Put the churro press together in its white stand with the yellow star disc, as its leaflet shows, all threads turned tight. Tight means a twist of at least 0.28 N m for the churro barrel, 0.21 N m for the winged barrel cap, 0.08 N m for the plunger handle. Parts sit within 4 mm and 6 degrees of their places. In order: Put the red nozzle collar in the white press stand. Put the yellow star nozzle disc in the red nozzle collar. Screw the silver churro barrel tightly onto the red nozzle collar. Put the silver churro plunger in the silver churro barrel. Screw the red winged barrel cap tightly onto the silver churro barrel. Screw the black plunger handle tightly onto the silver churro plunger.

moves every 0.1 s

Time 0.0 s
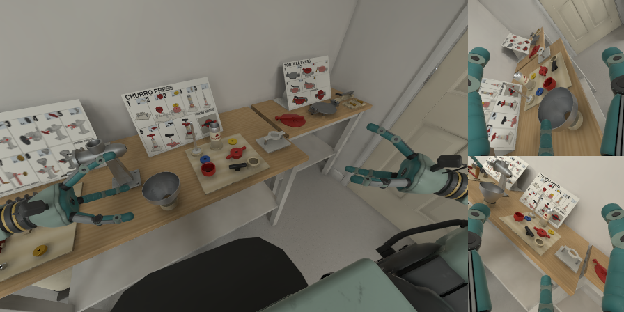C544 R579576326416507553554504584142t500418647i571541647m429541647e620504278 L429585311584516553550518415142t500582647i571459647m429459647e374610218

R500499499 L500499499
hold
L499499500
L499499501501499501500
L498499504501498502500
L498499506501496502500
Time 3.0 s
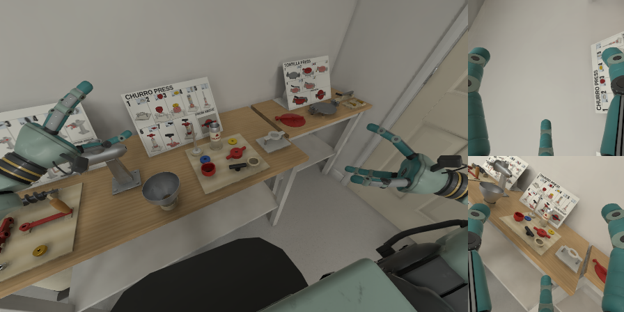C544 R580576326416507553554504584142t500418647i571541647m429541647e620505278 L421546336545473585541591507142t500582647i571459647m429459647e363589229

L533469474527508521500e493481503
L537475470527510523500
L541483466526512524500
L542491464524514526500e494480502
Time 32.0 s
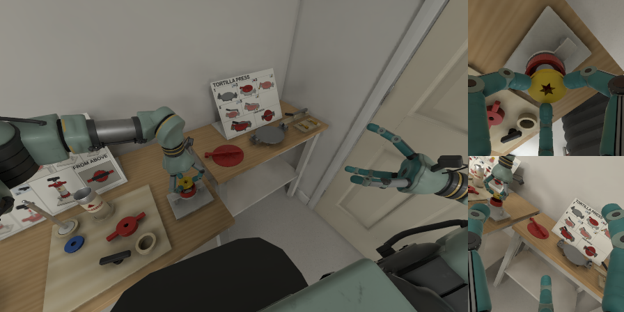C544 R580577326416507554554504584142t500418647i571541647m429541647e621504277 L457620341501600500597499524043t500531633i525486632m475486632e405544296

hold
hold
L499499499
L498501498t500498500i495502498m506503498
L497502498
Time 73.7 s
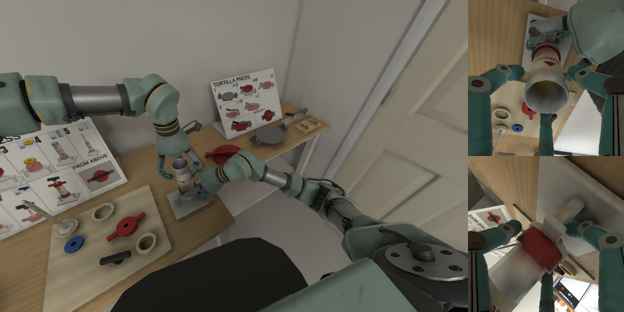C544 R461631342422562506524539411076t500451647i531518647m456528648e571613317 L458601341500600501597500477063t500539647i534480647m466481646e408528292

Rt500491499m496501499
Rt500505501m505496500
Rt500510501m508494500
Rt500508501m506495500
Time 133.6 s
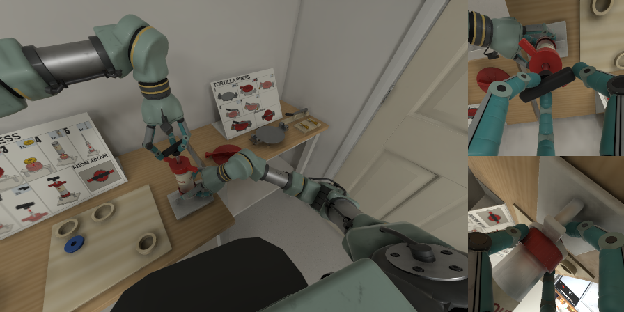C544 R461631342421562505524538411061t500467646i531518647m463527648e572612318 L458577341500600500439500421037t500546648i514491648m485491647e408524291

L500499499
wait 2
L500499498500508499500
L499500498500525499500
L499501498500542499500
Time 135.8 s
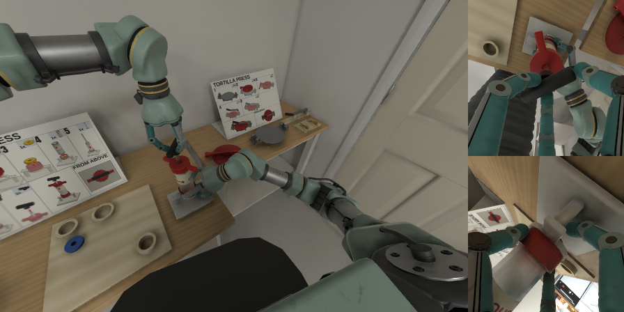C544 R461631342421561505524538411061t500467646i531518647m463528648e572612318 L457578341500600499521501598038t500548645i515493647m485493647e410517290

L500500500501559499500i490507494m514505495
L500500500501559499500t500498500i488506494m516504494
L500501500500559500500t500496502i484505494m518503494
L501501500501559500500
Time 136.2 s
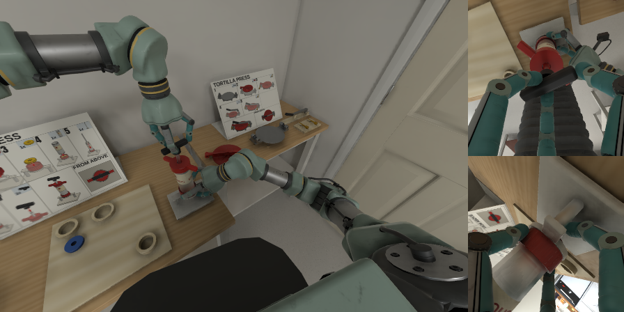C544 R461631342421561505524538411061t500467646i531518647m463527648e572612318 L458578341500600499570500572037t500549645i516495647m487495647e410516289

L501502500501559500500
L501502500501559500500
L500503499500560500500i493498498m502498497
L501503499500560500500i490497497m502496497
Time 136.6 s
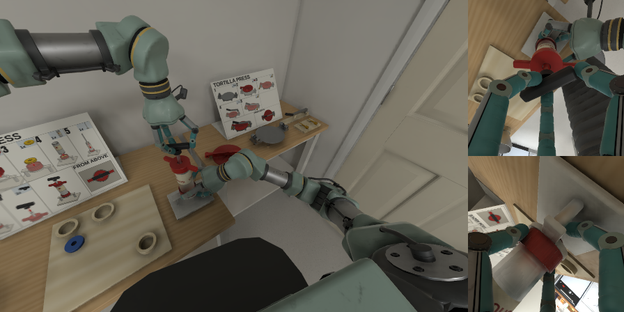C544 R461631342421561505524538411061t500467646i531518647m463528648e572612318 L458578342500600500600500507038t500548647i514493648m485493648e411516289

L501502499500559500500i488496496m502495497
L501502498500559500500i487499495m508497496
L500502498500559500500i488502495m514499495
L500502498500559499500i489506495m517500496
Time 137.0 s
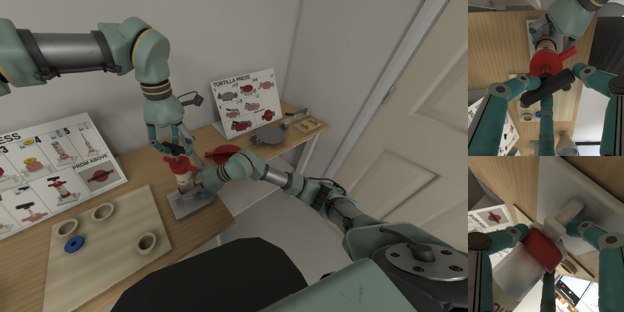C544 R461631342421561505524538411061t500467646i531518647m463528648e572612318 L458578341500600500584500445038t500546647i511490647m482491646e411515289

L500502498500559499500
L500503498500559499500
L499503497500560500500
L499503497500560500500i498503499m507503499
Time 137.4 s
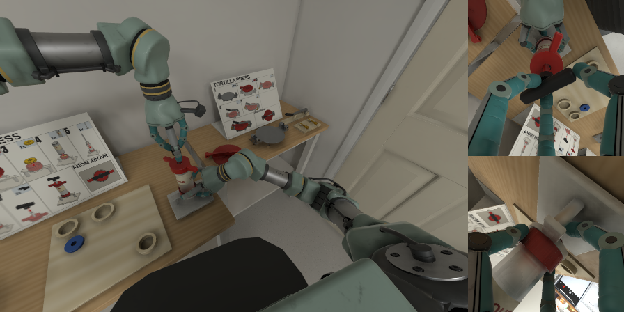C544 R461631342421561505524538411061t500467646i531518647m463528648e572612318 L458578341500600500534500406037t500546647i513492647m484492647e411515289

L499503497500551500500i497505499m510504498
L500503498500534500500i495506498m513504497
Li492505497m515503496
Li488504496m516503494
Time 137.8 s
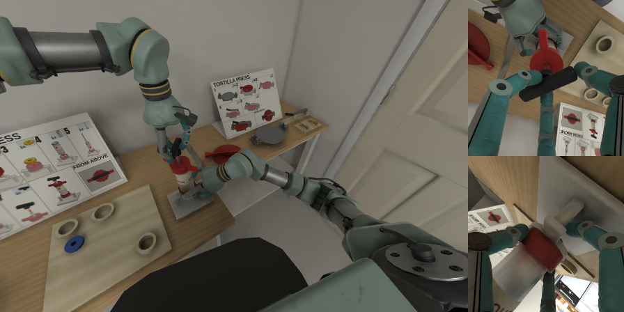C544 R461631342421561505524538411061t500467646i531518647m463528648e572612318 L458578341500600500497500400037t500548647i516495648m487494648e411514289

Li484502494m516502493
hold
Lt500509500i508496501m492495501
Lt500524497i509495499m492495499
Lt500528496i509496499m492495499
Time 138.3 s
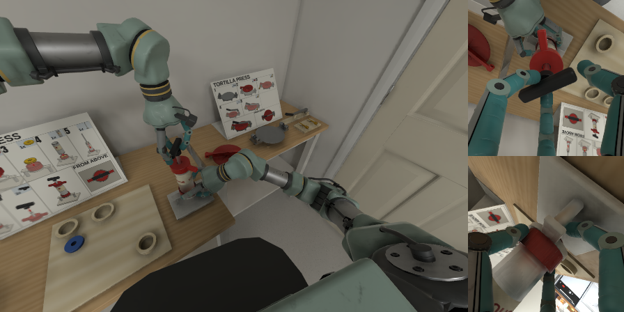C544 R461631342421561505524538411061t500467646i531518647m463528648e572612318 L458579341500600500496500400049t500557647i520492648m484491648e411514289

Lt500514499i510495499m492496498
Lt500498501i505497500m490495500
Lt500491502i502497500m494496500
Li499497500
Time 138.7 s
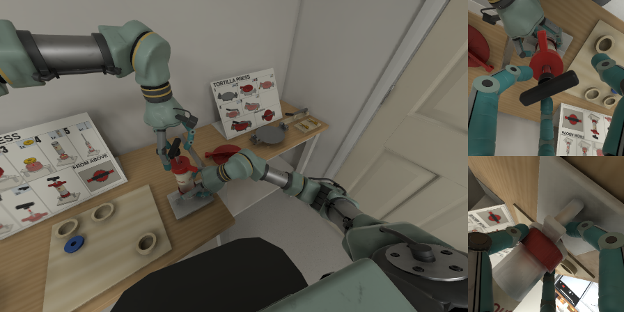C544 R461631342421561505524538411061t500467646i531518647m463528648e572612317 L458579341500600500496500400069t500568646i527488647m474486647e411515289

Lt500496501
hold
Li500499500
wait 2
Lt500487500i502498500m498499500
L500498498t500483500
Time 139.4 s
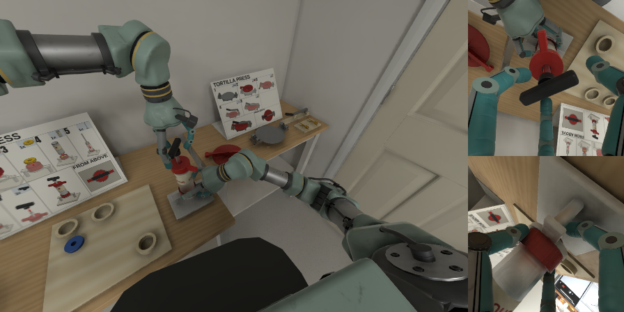C544 R461631342421561505524538411061t500467646i531518647m463528648e572612317 L458579341500600500496500400067t500563647i526485647m473485647e411515289

L500497498t500484500m499499500
L500495498t500489500
L500484499t500488500
L499474499500497500500t500487500
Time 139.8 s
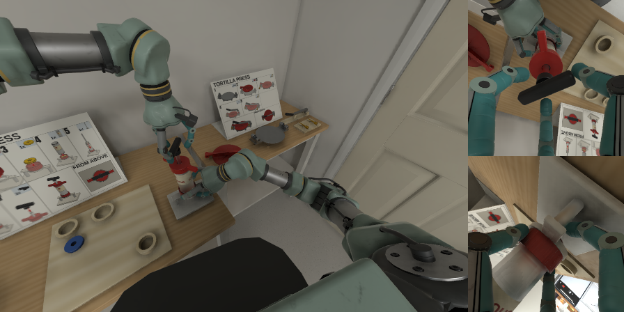C544 R461631342421561505524538411061t500467646i531518647m463528648e572612317 L458578341500600500496500400056t500543647i528484647m472484647e411514288

L499474499500478500500t500493498i489506496m510505497
L499482499500455500500t500486495i476514489m523513490
L499492499500437500500t500479492i473515486m526515486
L499498498500428500500t500499501i510495503m491495503
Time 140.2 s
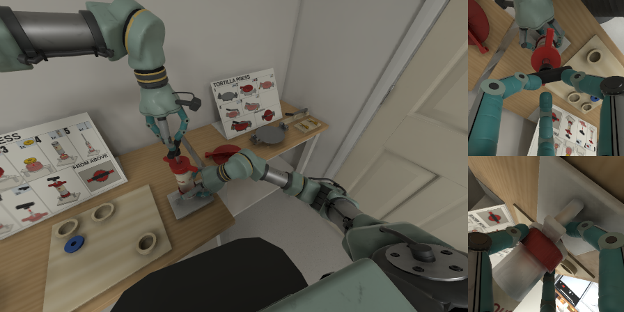C544 R461631342421561505524538411061t500467646i531518647m463528648e572612318 L458572341500600500533500405016t500526643i509495639m491494639e412511287

L499499498500426500500
L498499498500425500500
L498499498500425500500
L498499499500424500500
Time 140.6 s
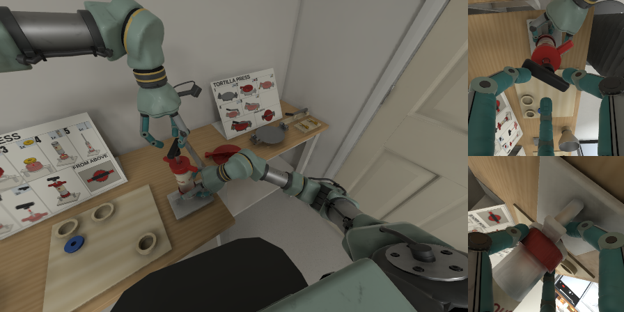C544 R461631342421561505524538411061t500467646i531518647m463528648e572612317 L458572341500600500591500459047t500532646i527485646m473485647e412511287

L498499499500424500500i501499500
L498499499500424500500
L498499498500424500500
L498499498500425500500
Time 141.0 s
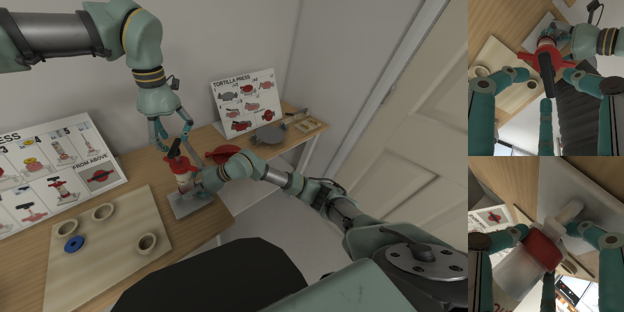C544 R461631342421561505524538411061t500467646i531518647m463528648e572612317 L457572341500600500592500539049t500533646i528484646m472484647e411511287

L499499498500425500500
L499499499499425500500
L499499499499424500500
L498499499499424501500
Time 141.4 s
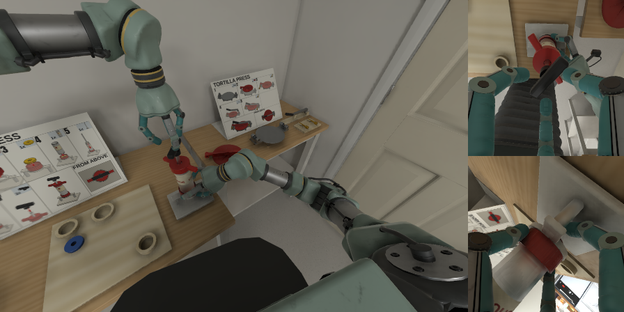C544 R461631342421561505524538411061t500467646i531518647m463528648e572612317 L457572341501600500534500594049t500533646i528484646m472484647e411512287

L499499498500424501500
L499498498500425501500
L500498498500425500500
L500498498500425500500
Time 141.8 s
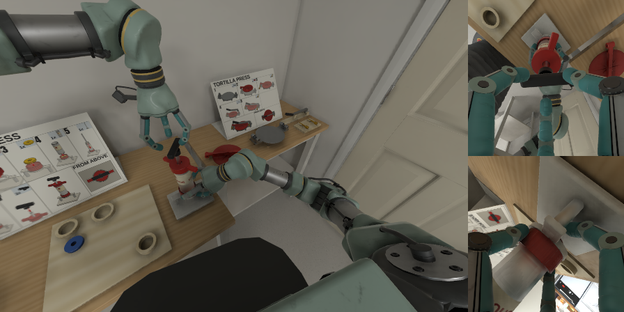C544 R461631342421561505524538411061t500467646i531518647m463528648e572612317 L456572341500600500454500589049t500533646i528484646m472484647e411512287

L500499499500424500500
L500499499500424500500
L500499498500424500500
L500499498499425500500
